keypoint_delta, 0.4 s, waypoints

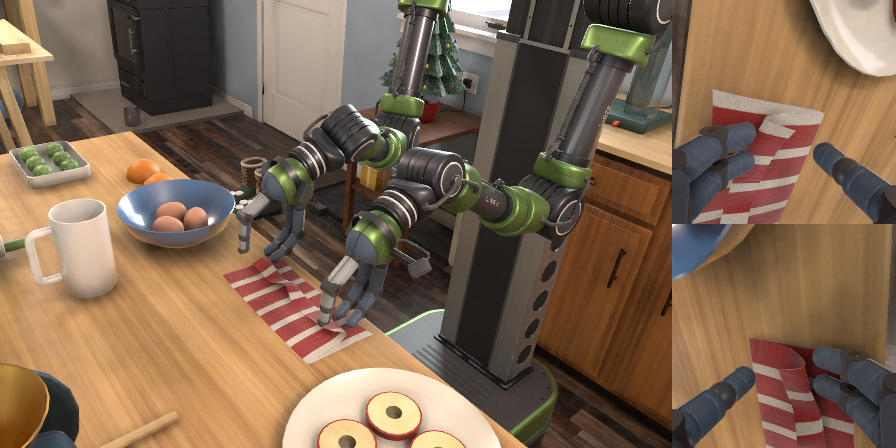R -94 492 772, -38 88 -29, 70 48 53, 42, tips 0 -30 145, 12 29 146, -12 29 147. L 31 491 611, -38 88 -29, -54 -46 -70, 42, tips 0 30 146, 12 -29 147, -12 -29 146. Camera 532, 3 50 87, 100 -6 0

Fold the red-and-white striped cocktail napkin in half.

R482489485529531523544509534t500500500i500501500m500500500 L481488486531531522545509534t500500500i500500500m500500500
